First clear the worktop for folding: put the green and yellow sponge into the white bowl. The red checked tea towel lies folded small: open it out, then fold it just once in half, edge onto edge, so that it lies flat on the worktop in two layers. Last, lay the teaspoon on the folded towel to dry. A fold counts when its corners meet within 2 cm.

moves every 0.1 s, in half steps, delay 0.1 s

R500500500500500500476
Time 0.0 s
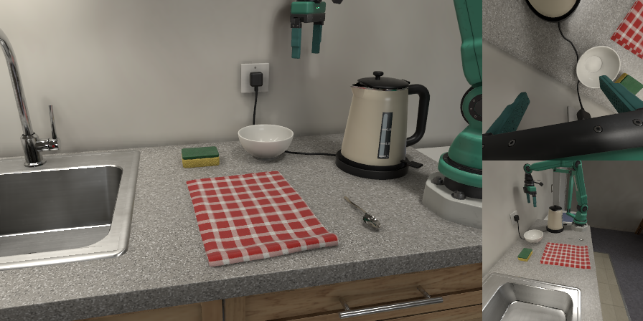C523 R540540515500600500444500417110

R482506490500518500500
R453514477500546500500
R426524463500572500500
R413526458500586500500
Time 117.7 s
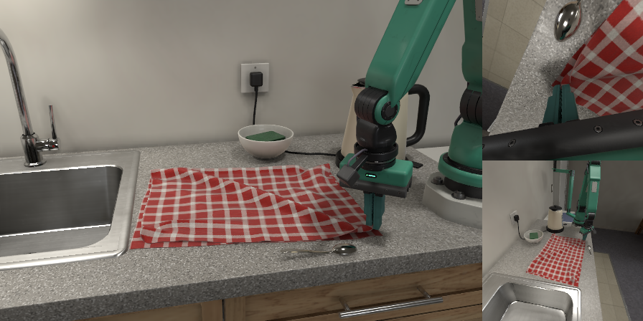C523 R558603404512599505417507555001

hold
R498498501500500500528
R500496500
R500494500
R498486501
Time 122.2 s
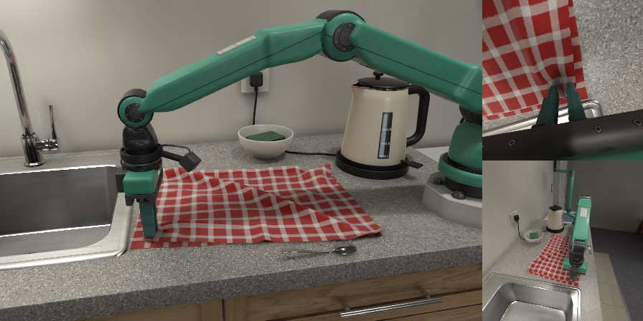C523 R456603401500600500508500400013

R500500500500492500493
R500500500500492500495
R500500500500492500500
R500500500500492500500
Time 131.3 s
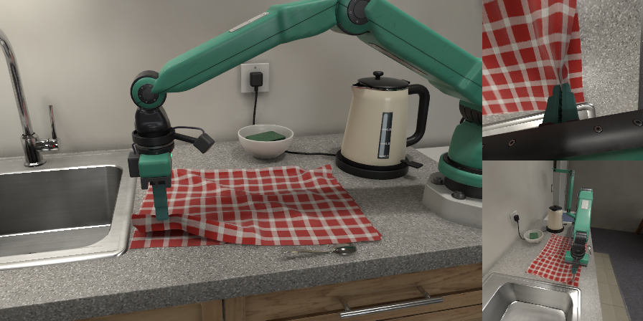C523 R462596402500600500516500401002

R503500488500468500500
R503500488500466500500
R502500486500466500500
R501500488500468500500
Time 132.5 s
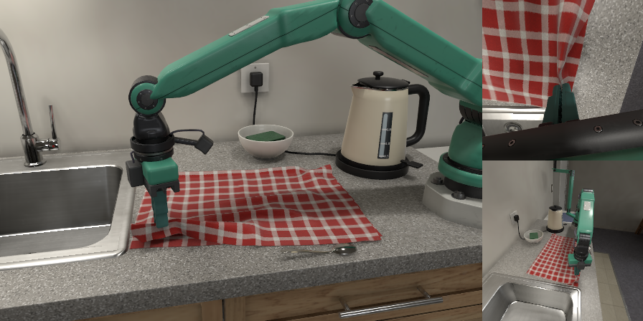C523 R462599398501600500543500409002

R498522510501532502500
R498520514500536500500
R500518515500538500500
R500518515500538500500
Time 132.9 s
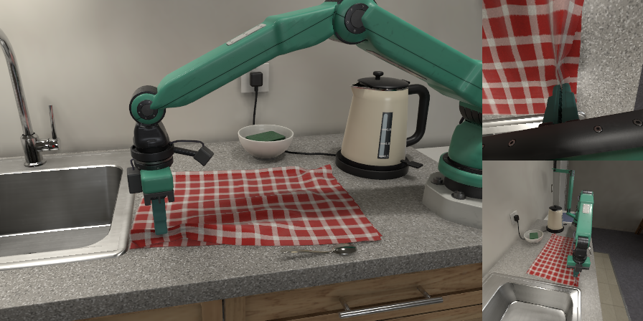C523 R461602400500600500524500403002

R500512511500528500500
R501508506500516500500
R501504502
hold
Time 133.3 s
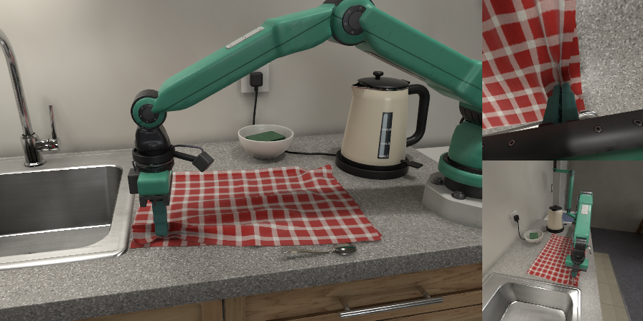C523 R461603401500600500512500401002

hold
R501504497500502500516
R502504495500504500532
R504502489500504500500
R504498485500504500538
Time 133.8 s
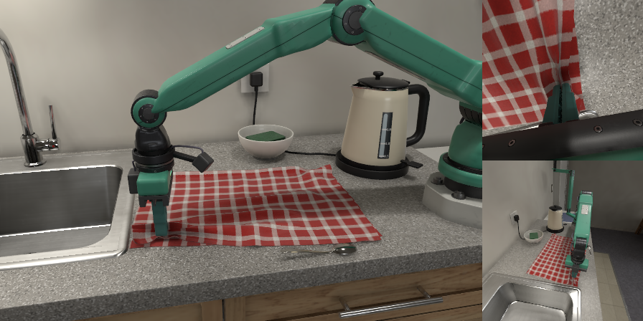C523 R461604400500600500510500400012

R501478488
R500456496
R499436503500498500500
R497430508
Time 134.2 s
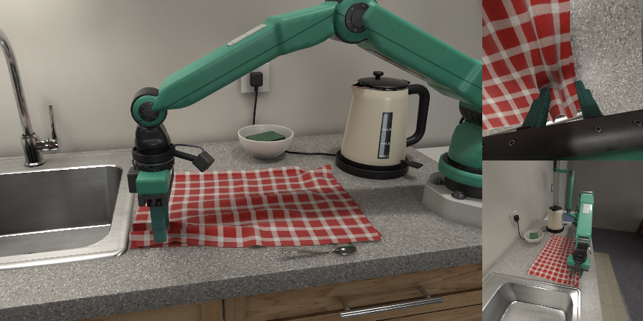C523 R462601399500600500508500400040

R498448510
R499472507
hold
R500498500
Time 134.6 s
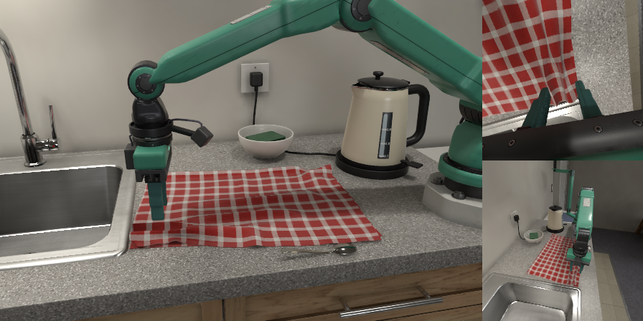C523 R461592400500600500509500400040

hold
R498500505500500500504
R491500539
R481500579
R475500610
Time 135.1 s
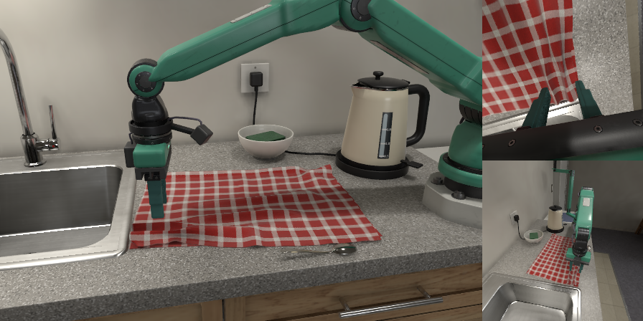C523 R461591403500600500509500400044

R472500618
R473500620
R471500621
R472500622
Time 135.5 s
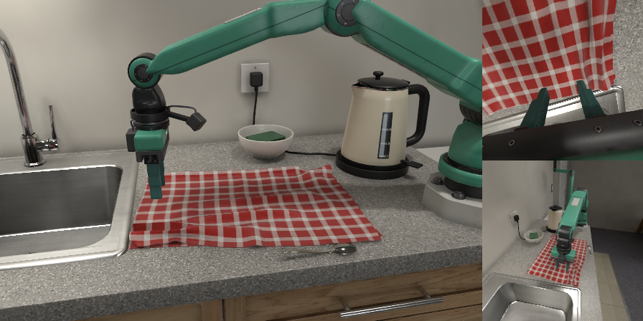C523 R457591420500600500509500400044

R472498622
R474500622501500502500
R474500613
R482500581
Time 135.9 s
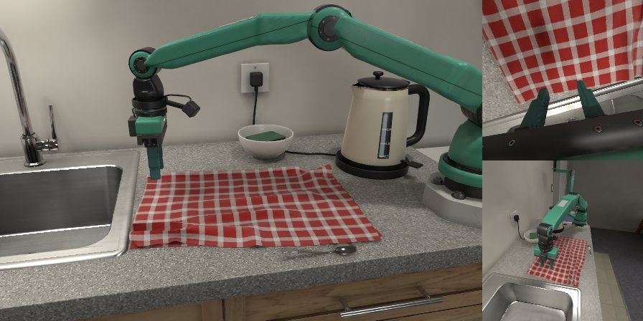C523 R452591441500600500509500400044

hold
hold
hold
hold
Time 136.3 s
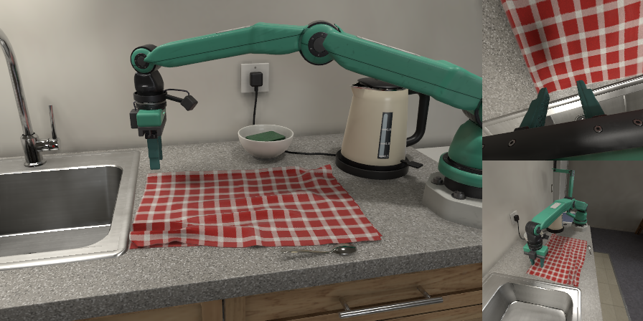C523 R449591451499600500509500400044

R486520508501512506494
R475544513500524511500
R472568517501528513500
R477574513500522509500
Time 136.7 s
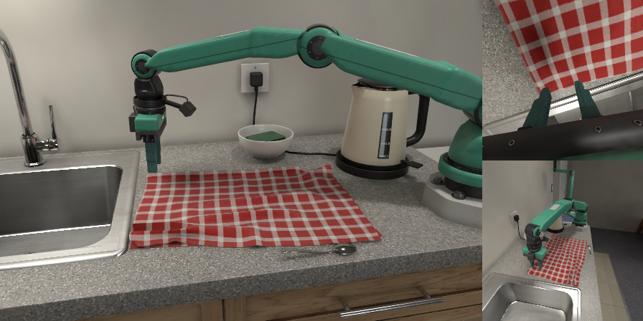C523 R446597453495600501499501400038

R486560508501512506500
R493540503
R498520501
R500508500500498500487
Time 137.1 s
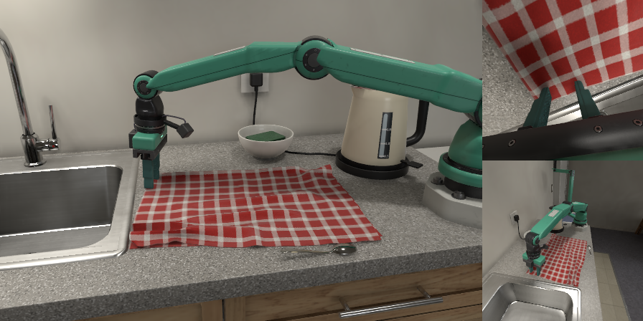C523 R445605454492600501494501400038

R500502500500496500500
R500502500500494500490
R500502500500494500490
R502502499500492500490
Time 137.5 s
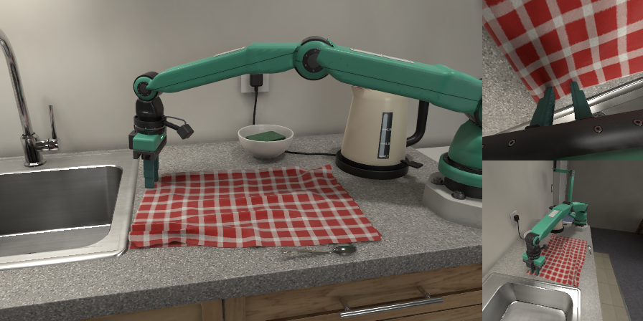C523 R445605454492600501496501400025

R502504499500492500490
R502504499500490500492
R500504500500492500493
R500502500500492500500
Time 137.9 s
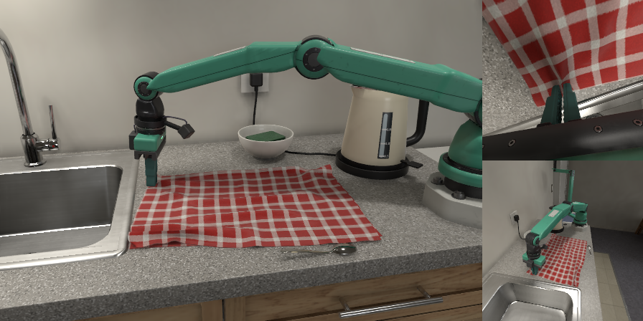C523 R445605454492600501501501400004

R500504500499494498495
hold
R502504499
hold
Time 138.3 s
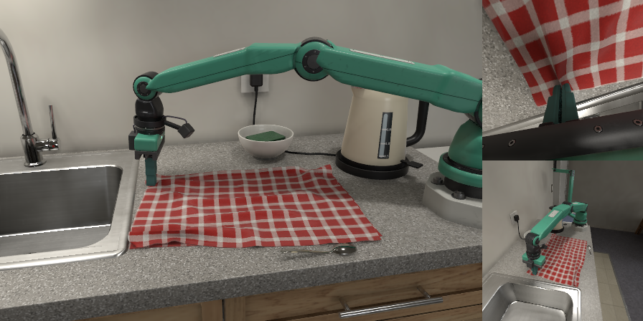C523 R445605454492600501503501400001

hold
R501492502500500500500
R502482504501500502500
R500472504
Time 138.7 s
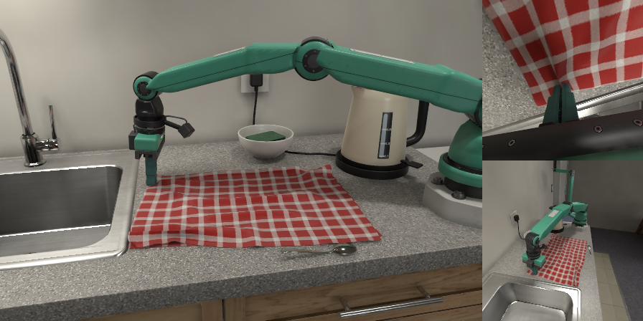C523 R445605454492600501503501400001

R498468505502500504500
R500478504
hold
hold
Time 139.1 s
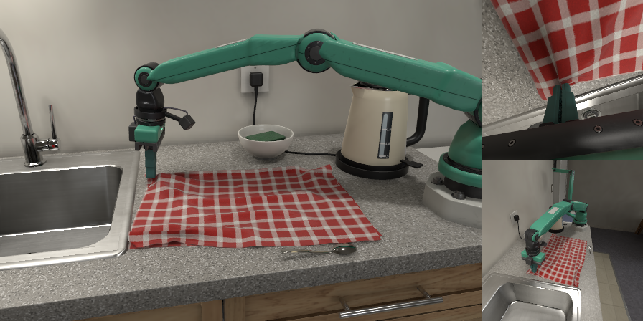C523 R445600455491600501503502400001

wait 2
R498502510501500502500
R497502519
R496504526502500504500
R494504527502500504500
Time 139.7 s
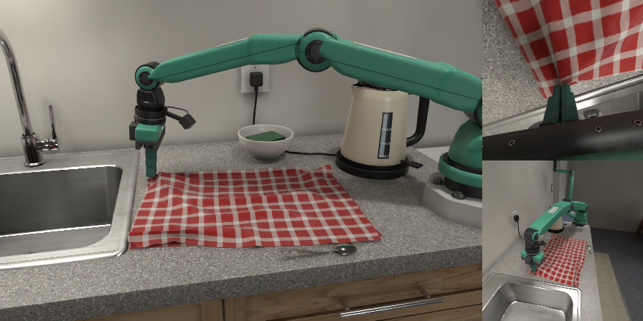C523 R444600457490599502503502400001

R496502521
hold
hold
R500500500
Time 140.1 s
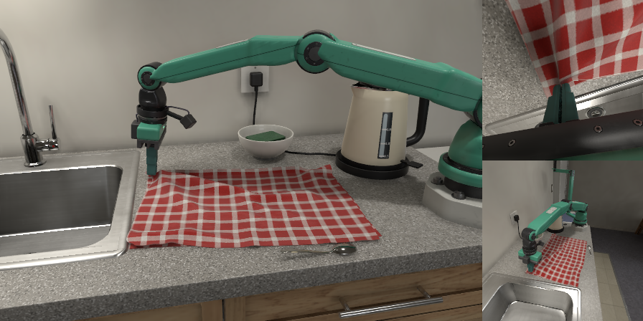C523 R444601460489599502503503400001

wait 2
R500500504
R500502509501500502500
R499502513
R500504515
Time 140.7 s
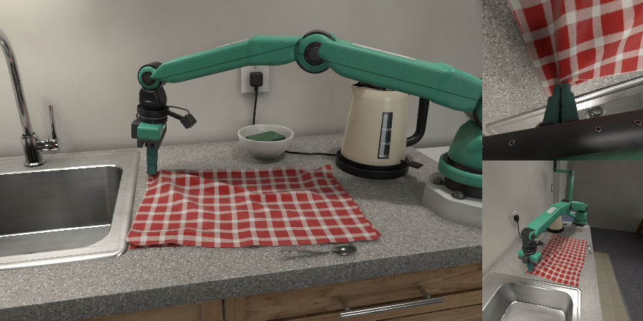C523 R444601461488599502503503400001

hold
hold
hold
hold
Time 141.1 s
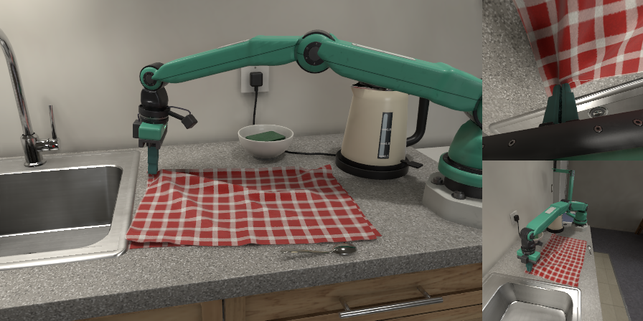C523 R444601462488599502503503400001

hold
R498510501
R498520501
R498520501
R498512501
hold
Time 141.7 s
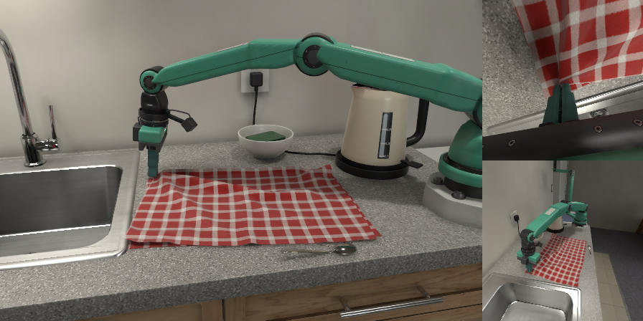C523 R444604462488599502503503400001

hold
hold
R500500504500502500518
R500500509500506500536
R501498517499508503500
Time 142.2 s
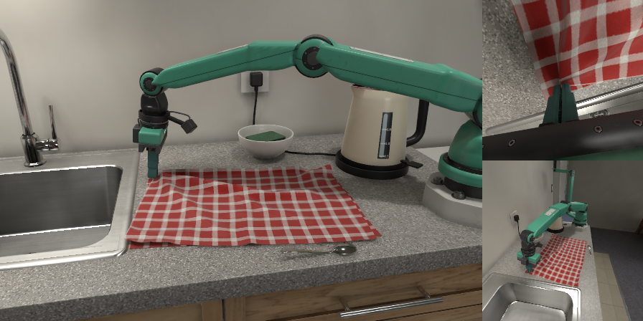C523 R443604463488599502503503400001

R500490520499508503500
R499462513
R499436498500502500496
R503432459
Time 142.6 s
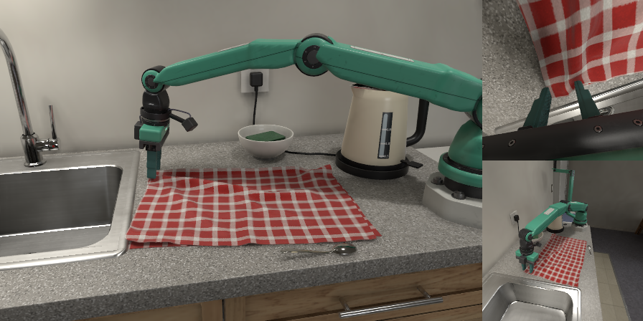C523 R443602465487599503499503400037

R510452419497504497500
R514476384495514494500
R515490373494524492500
R514496366494532492500
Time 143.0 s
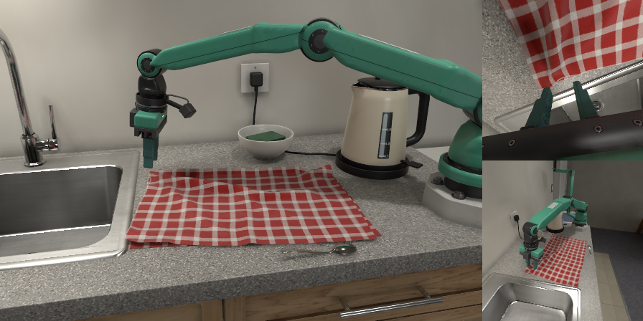C523 R445593455488599502496501400033

R515498364494534492500
R515500364496534491500
R515500364496534491500
R514500366497534493500
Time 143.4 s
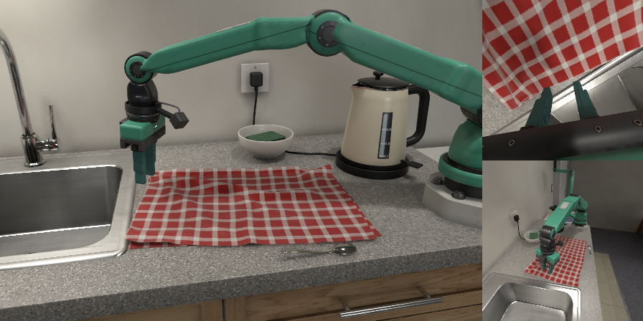C523 R447592432493600500477499403033

R516500365499534492500
R516500365499530492500
R514500371501526493500
R510500410500516496500
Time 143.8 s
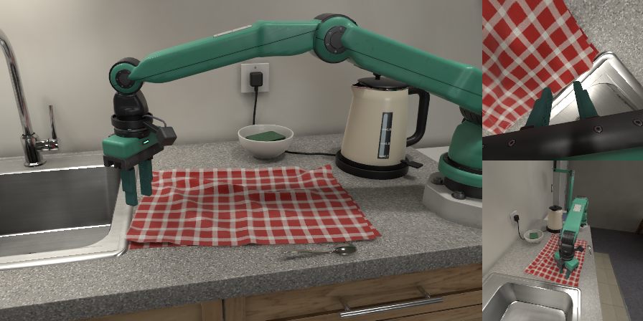C523 R450592409498600500459499409033

R505500454
hold
hold
hold
